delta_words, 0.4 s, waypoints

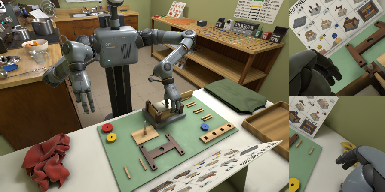R -242 419 516, 0 100 0, 31 0 -95, 96, tips 16 -12 122, 29 106 123, 6 107 124, -13 40 66. L 144 559 629, 0 100 -3, -48 3 88, 34, tips 17 -21 123, 26 -72 125, 6 -72 124, -13 -40 67. Camera 672, 0 60 80, 100 0 0

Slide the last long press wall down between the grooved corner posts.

R right 0t500501500i500500500m500499500r500500500 L right 10 up 48 away 14t500500501i500500501m500500500r500500500
